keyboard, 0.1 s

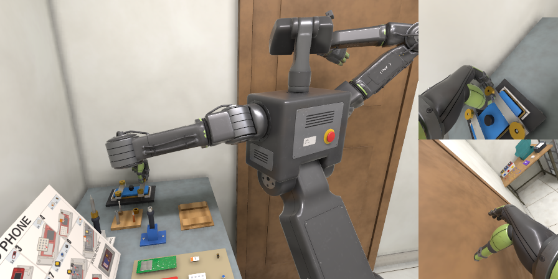R 516 -8 1127, 9 14 99, 97 20 -12, 96, tips 15 -12 123, 21 106 124, 4 106 125, -13 107 122, -28 104 102. L -314 518 1008, -1 100 -1, -13 -1 -99, 17, tips 16 -32 124, 24 -63 125, 5 -66 125, -10 -40 59, -21 -40 54. Base. Camera 578, -1 32 95, 100 2 0

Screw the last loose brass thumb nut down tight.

L> f1 e10 x15 little 0 -1 -1
